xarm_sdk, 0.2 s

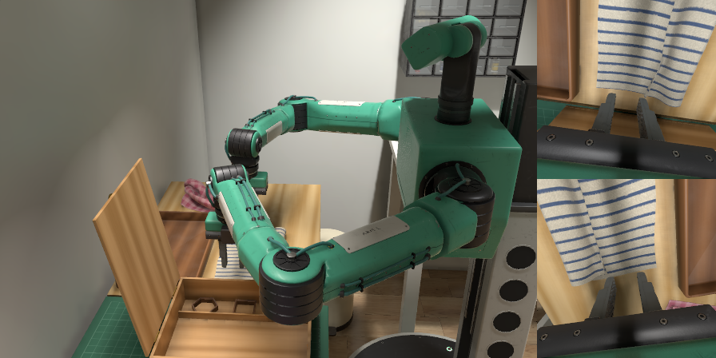R 544 -58 850, 0 0 -100, 100 -1 0, 30. L 546 164 850, 1 0 -100, -100 0 -1, 30. Base. Camera 340 1185 1575, 10 -89 -44, -99 -10 -2
right.set_servo_cartesian([543.9, -57.6, 849.8, -180.0, 0.0, 89.3])
right.set_gripper_position(232)
left.set_servo_cartesian([546.2, 163.8, 850.5, -179.5, 0.2, -90.3])
left.set_gripper_position(233)
base.move(0.0, 0.0, 0.0)

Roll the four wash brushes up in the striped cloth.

right.set_servo_cartesian([585.6, -60.5, 859.6, -180.0, 0.0, 89.3])
left.set_servo_cartesian([588.4, 163.2, 860.2, -179.7, 0.1, -90.3])
base.move(0.0, -0.1, 0.0)
